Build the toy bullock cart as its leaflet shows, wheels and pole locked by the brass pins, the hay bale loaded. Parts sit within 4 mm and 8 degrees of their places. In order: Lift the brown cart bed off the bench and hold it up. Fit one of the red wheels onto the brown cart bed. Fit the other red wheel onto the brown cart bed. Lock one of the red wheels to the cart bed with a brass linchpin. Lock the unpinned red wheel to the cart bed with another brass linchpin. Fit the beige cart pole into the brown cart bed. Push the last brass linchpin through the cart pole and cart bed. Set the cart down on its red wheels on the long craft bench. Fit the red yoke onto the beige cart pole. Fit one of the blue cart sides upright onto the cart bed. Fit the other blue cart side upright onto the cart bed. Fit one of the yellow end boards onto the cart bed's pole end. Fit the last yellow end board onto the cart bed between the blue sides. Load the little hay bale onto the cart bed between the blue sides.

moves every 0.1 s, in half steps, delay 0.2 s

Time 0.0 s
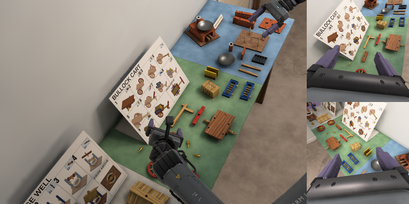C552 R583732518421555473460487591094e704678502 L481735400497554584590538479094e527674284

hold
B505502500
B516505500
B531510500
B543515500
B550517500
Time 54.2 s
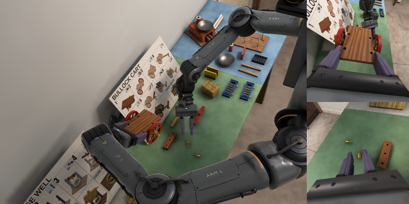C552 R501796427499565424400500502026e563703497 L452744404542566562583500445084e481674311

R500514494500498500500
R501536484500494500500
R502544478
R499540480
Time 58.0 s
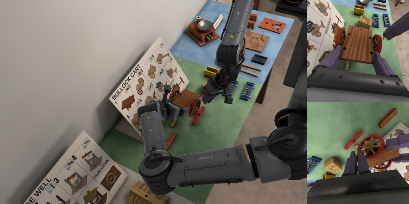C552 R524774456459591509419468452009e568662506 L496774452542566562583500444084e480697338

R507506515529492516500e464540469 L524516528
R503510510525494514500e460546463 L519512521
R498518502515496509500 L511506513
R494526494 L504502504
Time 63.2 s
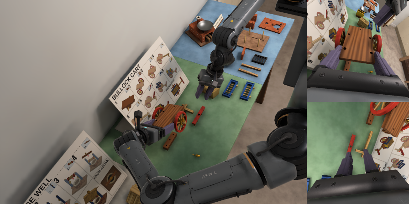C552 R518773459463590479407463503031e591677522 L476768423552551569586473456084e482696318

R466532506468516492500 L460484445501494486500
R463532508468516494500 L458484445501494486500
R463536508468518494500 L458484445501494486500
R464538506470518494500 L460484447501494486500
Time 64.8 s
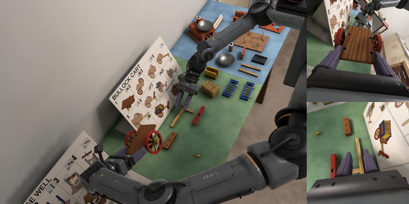C552 R495796464459565436416500554031e586705514 L451759391555536575580450466084e482690313

R491534487
R491538483
R491532487
R493526491
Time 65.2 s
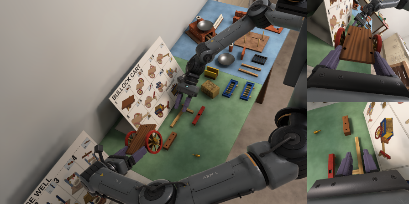C552 R494800462459565436416500554031e584708511 L451759392555536575580450466084e482690314

R495520492
R496512496
hold
hold
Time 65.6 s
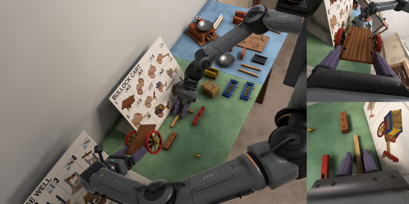C552 R492806460459565435416500554031e581712507 L451759391555536575580450466084e482690313

R500500500500500500469
R500500500
hold
hold
hold
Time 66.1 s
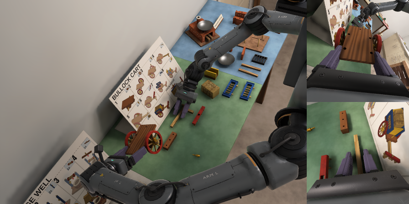C552 R492806459459565435415500553031e581712507 L451759391555536575580450466084e482690313

hold
hold
hold
R500482500502500502500 L504508506
R498464500504498506500 L509518515
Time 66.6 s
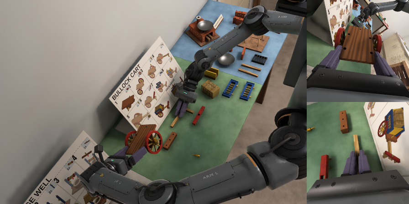C552 R492806460459565435416500553011e581712507 L451759391555536575580450466084e482690313

R496454500507496515500 L513528521
R492454497510496525500 L512532523
R490456495514496529500 L512532523
R488456495516496531500 L513530521
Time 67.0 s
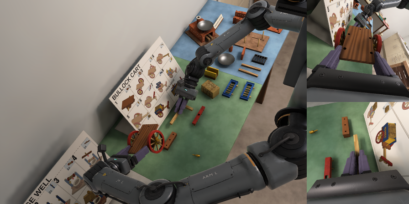C552 R491799459455564438415491552011e584708511 L453764395555536575580450466084e482692315

R486458493516494531500 L509524519
R486460493516494531500 L507520515
R487460491516496531500 L505512508
R485462489516496531500 L504506504
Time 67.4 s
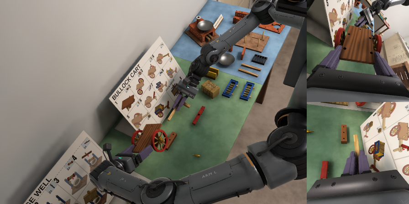C552 R489789458443559443418465546011e589705515 L456770399555536575580450466084e482697318

R483464485514496531500
R483466485514496531500
R483470483516496531500
R483472479516494531500
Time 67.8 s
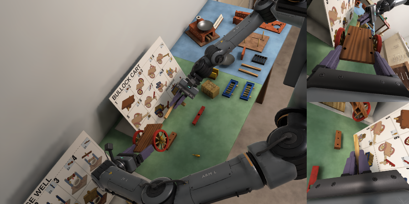C552 R485781456431551448428442538011e592704517 L456771400555536575580450466084e482698319

R482474473516494531500
R480478473516496529500e480502493
R482484471514496527500e459484489
R484486473510496523500e447472484
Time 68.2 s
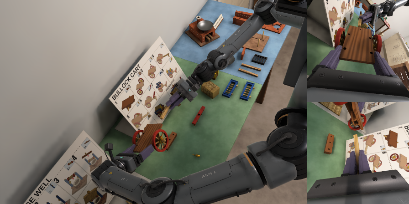C552 R482775451423540451443422527011e592706516 L456771400555536575580450466084e482698319

R484490473507498515500e457482483
R486498471e473498484
R493502481
R498500494
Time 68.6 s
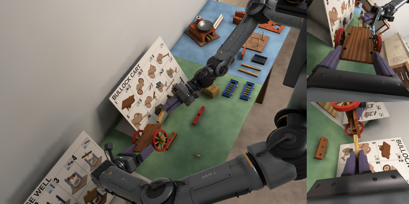C552 R478773444419532452454413520011e583702513 L456771400555536575580450466084e482698318

hold
hold
hold
R498502496
R497504492498502502500
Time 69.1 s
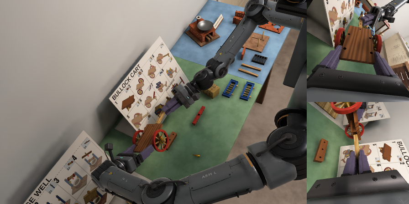C552 R477773443419532452454414520011e581703512 L456771400555536575580450466084e482698318

R497502492
R497500492
R496498494
R495500492
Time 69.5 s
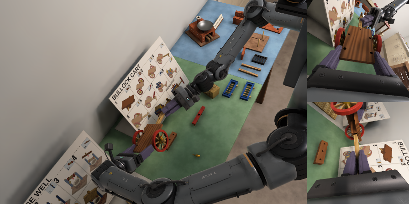C552 R477773441418531452455413521011e581704511 L456771400555536575580450466084e482698318

R495500490
R497500490
R498500494
hold
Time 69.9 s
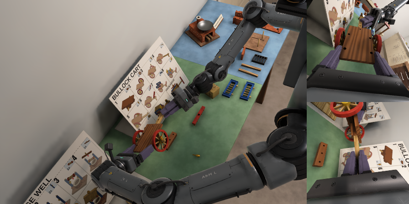C552 R476773439418531452455413521011e579705510 L456771400555536575580450466084e482698318

hold
R493500487
R488500475
R486500469
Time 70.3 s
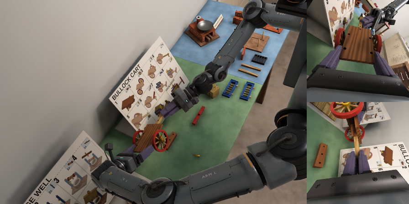C552 R476773438418531452455413521011e579705510 L456771400555536575580450466084e482698318

R488500471
R490500473
R490500477
R493500485
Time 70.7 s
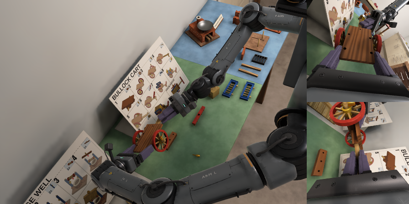C552 R473773432418531452455413521011e576706506 L456771400555536575580450466084e482698318

hold
hold
R500498500500500500513
hold
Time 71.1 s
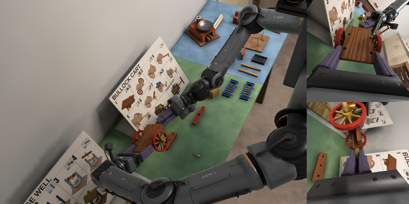C552 R472773430418531452455413521011e574707505 L456771400555537575580450466084e482698318

hold
hold
hold
hold
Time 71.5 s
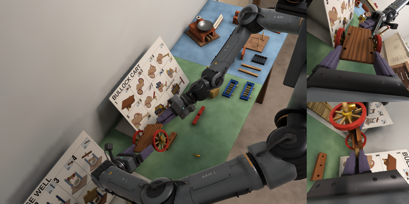C552 R472773430418531452455413521016e574707505 L456771400555536575580450466084e482698319

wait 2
R511498513
R522496528
R528494534e522482526
R528492532e518478523
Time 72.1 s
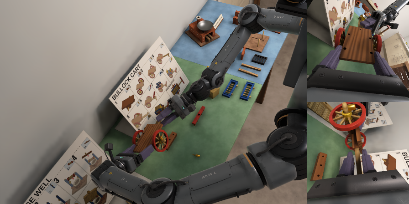C552 R473773430418531452455413521024e575707506 L456771400555537575580450466084e482698318

R528492530e520478523
R528494534e522480524
R531498544e528478526
R532498554e532478526
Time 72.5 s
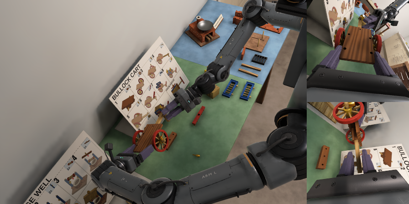C552 R479771438418531452455413521024e580702511 L456771400555537575580450466084e482698318

R529500550e529482522
R520500535
R509500519
hold
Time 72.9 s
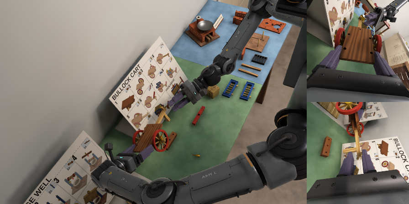C552 R486771448418531452455413521024e586698516 L456771400555536575580450466084e482698318

hold
hold
R500500500 B498500500
B490500500
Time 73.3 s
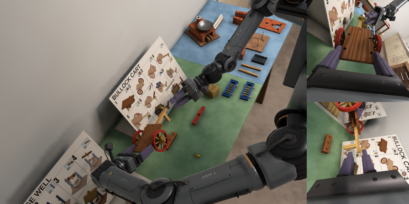C552 R487771450418531452455413521024e588697517 L456771400555537575580450466084e482698318

B476500500
B465500500
B463500500
B473500500
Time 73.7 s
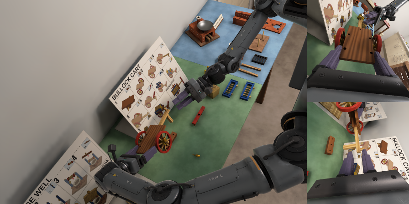C552 R492771447418531452455413521024e592697515 L462771397555537575580450466084e486698316

B488500500
hold
hold
hold
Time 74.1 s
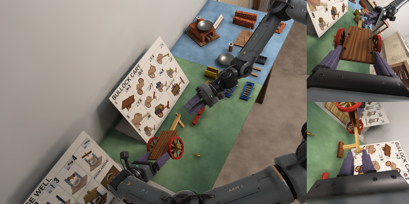C552 R502771442418531452455413521024e602697509 L471772391555536575580450466084e497698310

hold
hold
hold
hold
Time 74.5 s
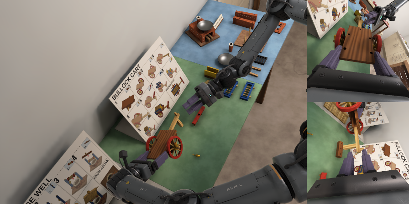C552 R501771442418531452455413521024e602697509 L470771392555536575580450466084e496698310

R502504494494506498500
R503508486488514495500
R507514478482520495500
R508514474478524495500
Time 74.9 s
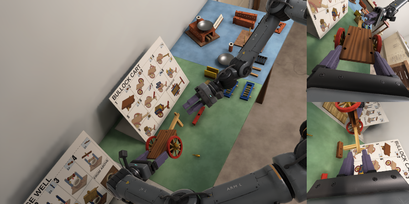C552 R501772442417531454454415525024e602698509 L470771392555536575580450466084e496698310

R508516472476526492500
R508516472476526492500
R510518473476526492500
R510520473476526492500
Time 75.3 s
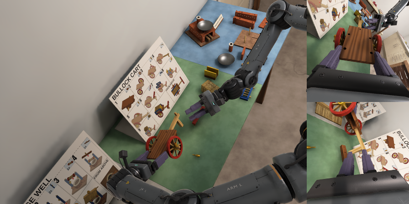C552 R503775436411529465457423547024e603707506 L470771392555537575580450466084e496698310

R510518473476526494500
R510518473476526494500
R510520471476526492500
R510520471476526492500
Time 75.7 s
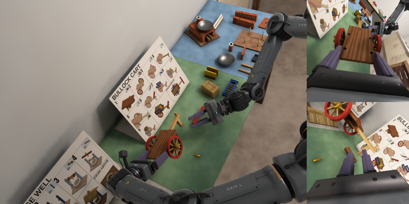C552 R505779430407528478464436568024e603717501 L470771392555537575580450466084e496698310

R512520471476526492500
R512520471478526493500
R512520471478526493500
R510520471476526494500e495542452
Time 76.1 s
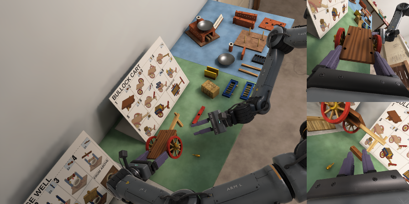C552 R508783423405531491476451584024e604728493 L470771392555537575580450466084e496698310

R512520471476526494500
R512520471476526492500
R512520471476526492500
R512520473476526492500
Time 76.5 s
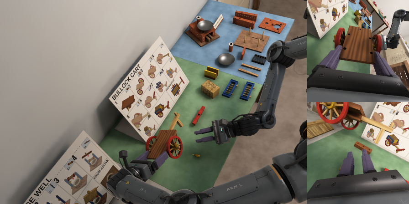C552 R510788417407536504491468594024e603738482 L470771392555536575580450466084e496698310

R512520473476526492500
R512520473478524493500
R512518473480524493500
R510516477480522495500
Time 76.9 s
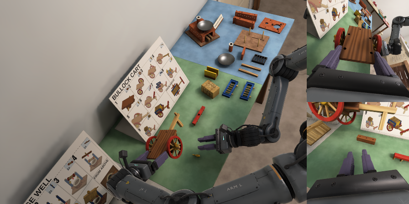C552 R513793411411543514509486599024e604746470 L470771392555537575580450466084e496698310

R507514480484518495500
R507510488488514495500
R503504492
hold
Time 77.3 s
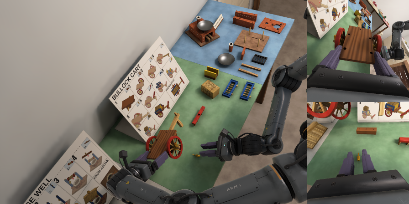C552 R515796406416549522524498597024e605751459 L470771392555537575580450466084e496698310

hold
hold
R492520503500504500500
R482540505500508500500
R480542505
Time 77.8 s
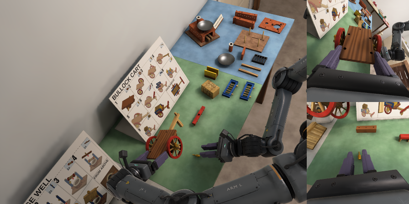C552 R515796405416550522526500597024e605751457 L470771392555536575580450466084e496698310

R482534503
R488526505
R492516503
hold
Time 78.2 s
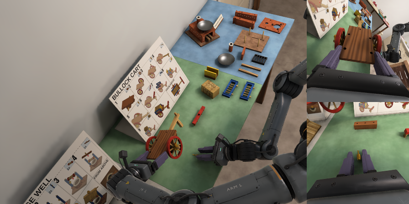C552 R511805406417550525529500596024e605752453 L470771392555537575580450466084e496698310

R498502500500500500476
hold
hold
hold
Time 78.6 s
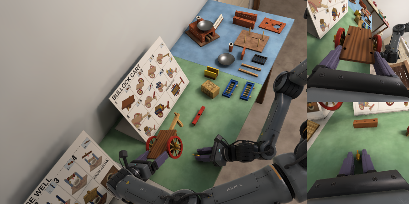C552 R510806407417550525529500596024e606753452 L470771392555536575580450466084e496698310

hold
R498504500
hold
hold
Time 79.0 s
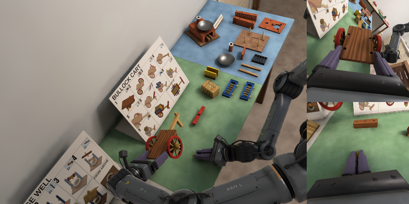C552 R510806407417550525529500596010e606753452 L470771392555536575580450466084e496698310

R500482500
R500460500
R498436502
R498424502
R498432500e475484510
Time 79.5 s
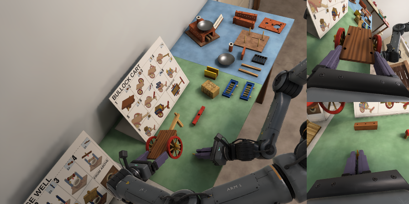C552 R510802406417550525529500596010e605752454 L470771392555536575580450466084e496698310

R500450498e478486504
R500472500
hold
hold
